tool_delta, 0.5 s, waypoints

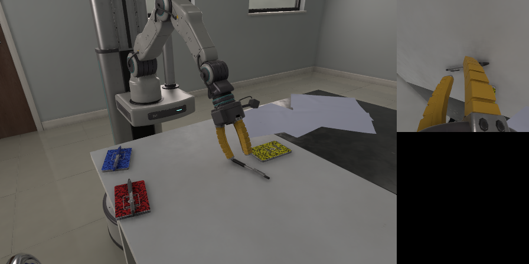R 113 380 621, 30 87 -39, -42 49 77, 44. Camera 1173, -1 44 90, 100 3 0

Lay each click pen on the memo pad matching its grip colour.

R504505493443516533499
